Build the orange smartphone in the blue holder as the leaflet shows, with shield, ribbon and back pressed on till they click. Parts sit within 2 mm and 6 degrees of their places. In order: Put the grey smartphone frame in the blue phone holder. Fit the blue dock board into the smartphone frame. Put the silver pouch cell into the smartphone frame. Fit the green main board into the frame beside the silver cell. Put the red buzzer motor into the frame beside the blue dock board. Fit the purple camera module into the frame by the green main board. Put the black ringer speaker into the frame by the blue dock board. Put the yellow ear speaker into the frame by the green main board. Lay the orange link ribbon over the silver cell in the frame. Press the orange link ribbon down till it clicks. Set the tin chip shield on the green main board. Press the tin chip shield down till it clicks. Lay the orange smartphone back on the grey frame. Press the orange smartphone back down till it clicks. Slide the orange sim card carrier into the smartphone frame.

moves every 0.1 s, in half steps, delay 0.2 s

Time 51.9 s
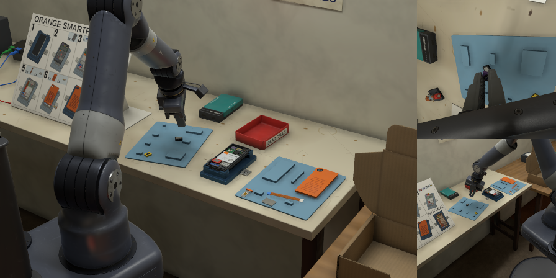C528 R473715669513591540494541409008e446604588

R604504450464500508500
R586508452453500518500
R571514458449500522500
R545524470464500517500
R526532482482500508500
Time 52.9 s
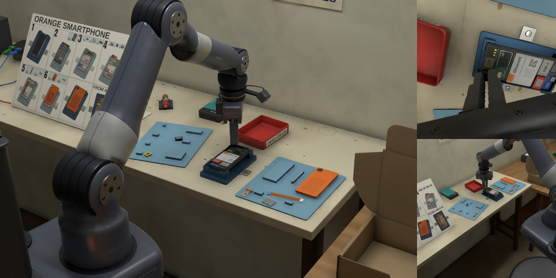C528 R506723654501600501493501400008e467616594

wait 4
R498498499
hold
hold
hold
R500502497
R498504496
R498506496
R500504497
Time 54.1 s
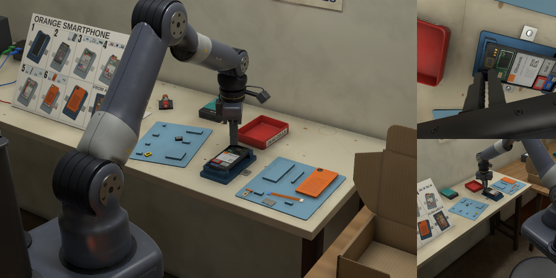C528 R506723654501600501493501400008e467616594

R501504498
R500502500
R498502499
hold
hold
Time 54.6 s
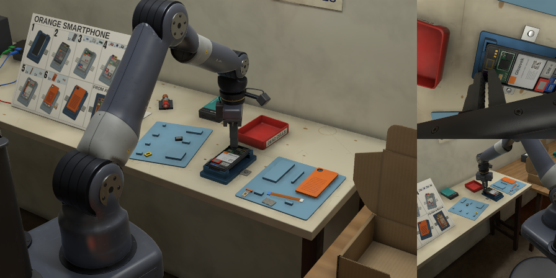C528 R506725654501600501493501400008e467617595

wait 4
R500498497500500500506
hold
hold
hold
R498490499
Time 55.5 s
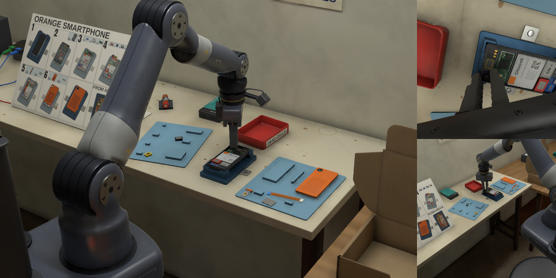C528 R506725654501600501493501400014e467617595

R498474499
R489460509511500494500
R472454526531496482500
R452460541546494474510
R441474550552492473500
R424486558545490481500
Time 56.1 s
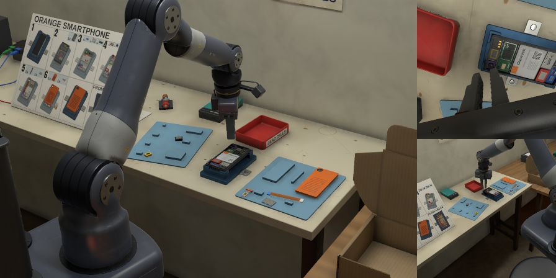C528 R503718657507599512495512401014e462610590

R408492561524488494500
R404500557498486506500
R407508547471486515500
R420518534455490519500
R435528523447492518500
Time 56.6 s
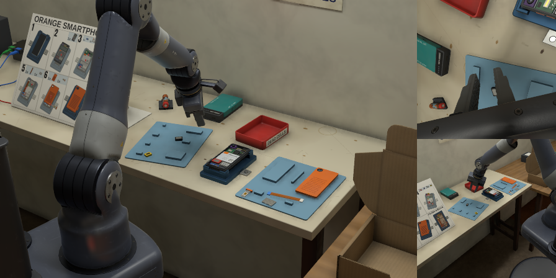C528 R481714672515591539507539408024e450605589

R458536509457496513500
R480538501475498508500
R494530498489498504500
R500518497
R500510497
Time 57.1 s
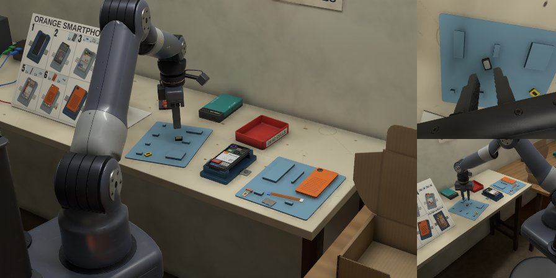C528 R466723678501600503510503401024e448619606

hold
hold
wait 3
R501508498
R501520498
R501524498
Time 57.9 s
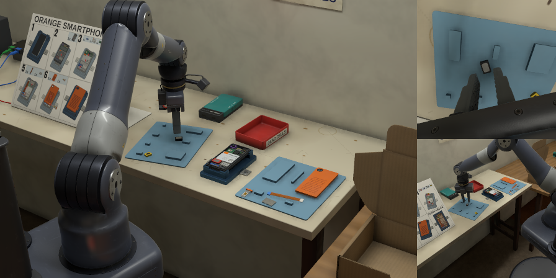C528 R466726678501600501510501401024e448621607

R501522498
R500516497
R500510497
hold
R500502497
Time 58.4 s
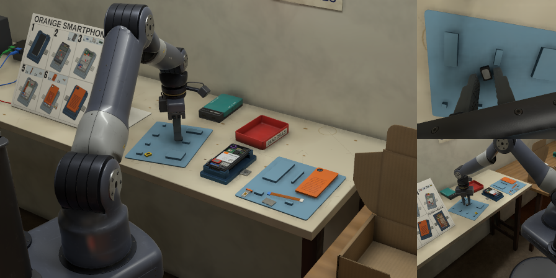C528 R466732678501600501510501401024e449624610

R500500497500500500488
hold
hold
hold
hold
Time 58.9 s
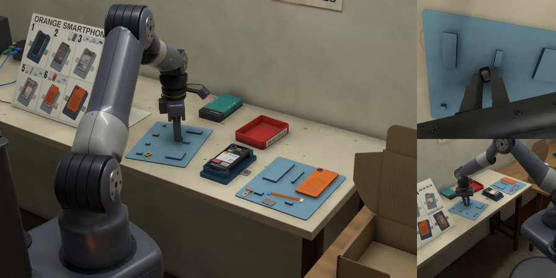C528 R466732678501600501510501401014e449624610

hold
R501482498
R503462497503502500500
R509440489518510497500
R520430477535516493500
R534438461547522488500
R545458441553528487500
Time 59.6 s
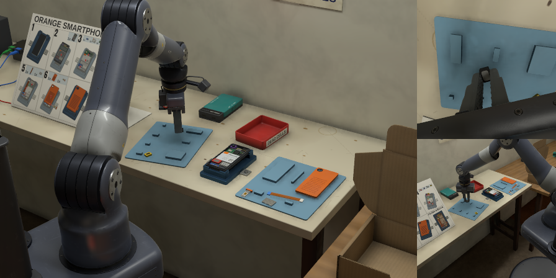C528 R467723677503599510505510401014e448619605

R555478421538532493500
R560490409518536500500
R562498400506540505500
R559500401498538509500
R555502402479534516500
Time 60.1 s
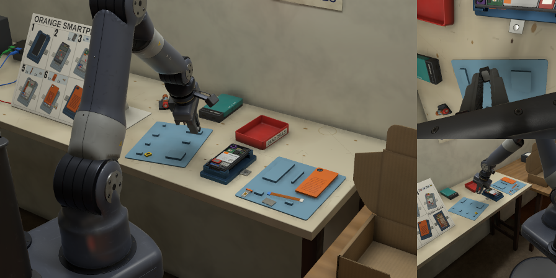C528 R481715658517591539479542412014e449601582

R548506404461532524500
R540512413455526527500
R531518427459518526500
R522528450474512518500
R511532475488508508500
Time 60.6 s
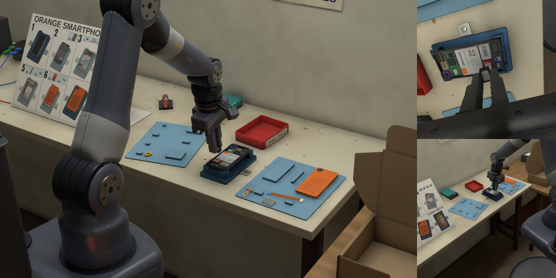C528 R495717633507599510448512415014e455599576

R502524491
R500514497
hold
hold
hold
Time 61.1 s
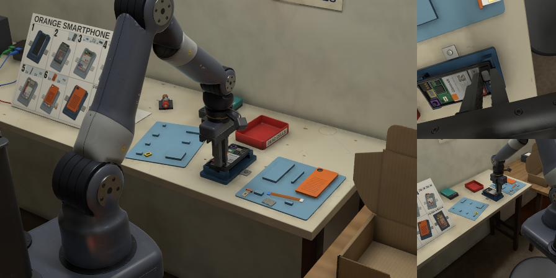C528 R497724628501600501443502418014e461603580

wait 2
R501500498
R503502500
R501504498
hold
R500502497
R500502497
R500502497
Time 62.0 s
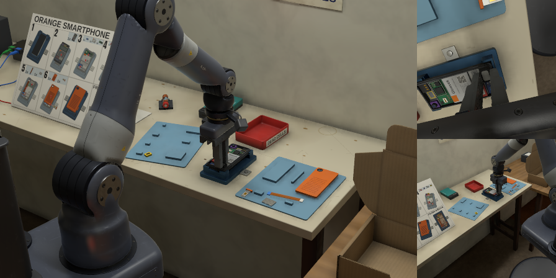C528 R497724628501600501444502417014e462604580

hold
hold
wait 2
R501498498500500500505
hold
hold
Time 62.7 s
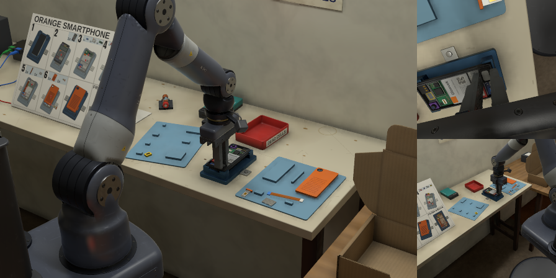C528 R497725628501600501444502417014e462604581

R498500499
R498496499
R498488499
R498488506500500500481
R492494519
R487500528
